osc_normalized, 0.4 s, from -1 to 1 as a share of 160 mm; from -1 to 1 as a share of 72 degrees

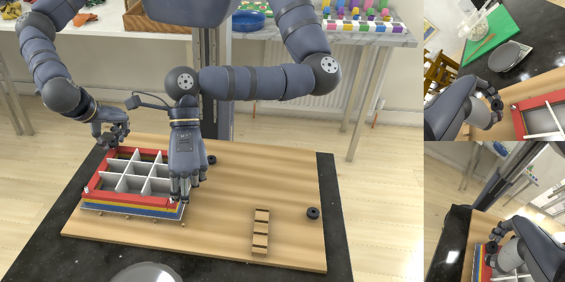R 445 -58 82, 1 0 -100, -98 19 -1, 30, tips 15 24 124, 24 69 126, 7 69 125, -10 40 66, -21 39 60. L 556 198 104, 0 -1 -100, -90 -45 0, 19, tips 15 -30 124, 24 -64 125, 6 -64 125, -10 -43 56, -22 -42 51. Base. Camera 994 454 635, -72 -30 -62, -37 93 -2

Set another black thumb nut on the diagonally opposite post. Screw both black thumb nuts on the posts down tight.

[0.000, 0.000, 0.000, 0.000, 0.000, 0.000, 0.38, 0.000, 0.000, 0.000, 0.000, 0.000, 0.000, 0.000, 0.000, 0.000, 0.000, 0.000, 0.000, 0.000, 0.000, 0.000, 0.019, -0.141, -0.022, 0.003, 0.000, 0.096, 0.92, 0.000, 0.000, 0.000, 0.000, 0.000, 0.000, 0.000, 0.000, 0.000, 0.000, 0.000, 0.000, 0.000, 0.000, 0.000, 0.000, 0.000, 0.000]
